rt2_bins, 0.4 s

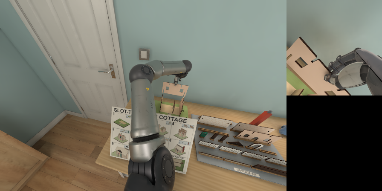R 0 -719 240, 0 0 -100, 0 -100 0, 0, tips 13 33 104, 20 45 105, 5 45 105, -9 36 47. Base. Head -75 40. Camera 72 -85 630, 20 -74 -64, -96 -27 0

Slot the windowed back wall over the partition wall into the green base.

0 127 125 120 124 129 130 255 128 128 128 128 128 128 128 128 128 128 128 128 128 128 128 128 128
